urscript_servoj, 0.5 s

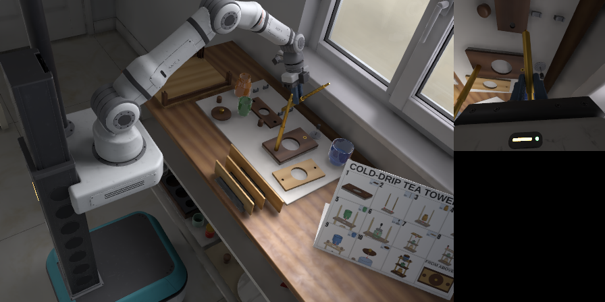R joints -2 50 75 -27 52 92, 743 -55 913, 12 -35 -93, 96 27 2, 15. Torso joints 501. Base. Camera -242 -906 1884, 44 54 -71, 84 -53 11
servoj([-0.0352, 0.8733, 1.3005, -0.4683, 0.9102, 1.6110])
rq_move(221)
set_torso([0.501])
set_base([0.000, 0.000, 0.0000])

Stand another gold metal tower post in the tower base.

servoj([-0.0345, 0.8535, 1.4718, -1.0375, 0.8142, 1.9581])
rq_move(255)
set_base([0.000, 0.000, -0.0002])
